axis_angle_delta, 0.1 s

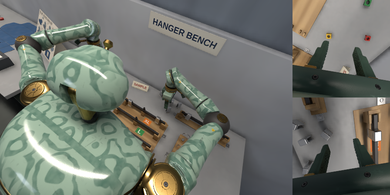R 531 -104 127, -1 -14 -99, -100 -5 1, 48. L 463 398 211, 0 0 -100, 91 40 0, 50. Base. Camera 1 -184 751, 59 26 -76, 54 -83 14

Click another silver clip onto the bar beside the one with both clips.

right position: 5.9 -0.3 0.2; rotation: 0.90 -0.02 0.44 4.6
left position: 0.0 0.0 0.0
base: 0.0 0.0 0.0
